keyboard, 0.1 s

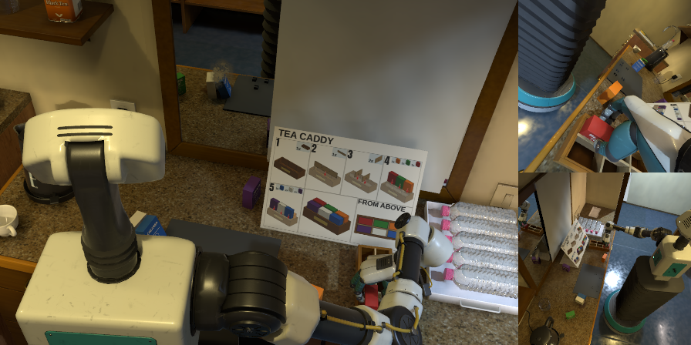R 307 1149 797, 1 100 1, -99 0 14, 29, tips 15 24 124, 24 67 125, 6 67 125, -10 43 56, -22 42 50. Base. Camera 1230, 2 68 73, 100 -3 0

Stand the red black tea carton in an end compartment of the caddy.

> r6 z8 thumb 0 -4 0 index 0 4 0 middle 0 4 0
